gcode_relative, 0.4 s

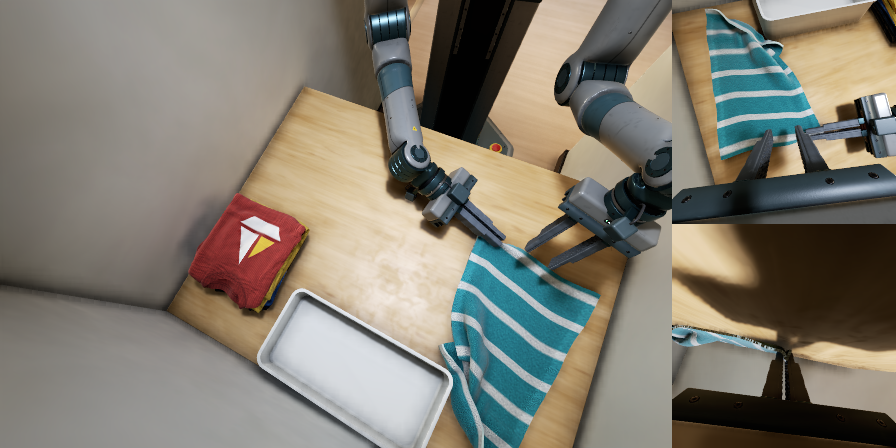R 495 152 24, 32 86 -39, -95 32 -7, 5. L 533 221 112, 27 -26 -93, -37 -92 14, 41. Camera 789 -23 812, -27 -21 -94, -31 94 -12

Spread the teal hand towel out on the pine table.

T1 G91 G1 X-39.3 Y-37.5 Z1.0 A0.2 B1.3 C3.2 S6.6
T2 G91 G1 X-0.3 Y-0.3 Z0.2
